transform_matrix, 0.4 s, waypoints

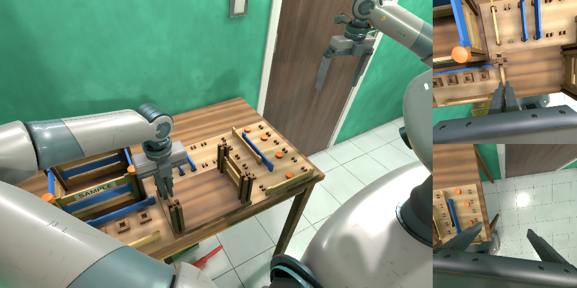R 506 -499 264, 0 0 -100, -37 -93 0, 128. L 501 186 113, 0 0 -100, -9 -100 0, 6. Camera 61 303 713, 62 -40 -68, -54 -84 1
right matrix: 0.930 -0.366 -0.002 0.506 -0.366 -0.930 0.002 -0.499 -0.003 -0.001 -1.000 0.264; gripper: 0.128
left matrix: 0.996 -0.092 -0.004 0.501 -0.092 -0.996 0.005 0.186 -0.004 -0.004 -1.000 0.113; gripper: 0.006

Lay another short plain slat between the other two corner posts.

right matrix: 0.931 -0.366 -0.002 0.507 -0.366 -0.931 0.001 -0.499 -0.003 0.000 -1.000 0.264
left matrix: 0.996 -0.092 0.000 0.501 -0.092 -0.996 0.001 0.186 0.000 -0.001 -1.000 0.051; gripper: 0.000
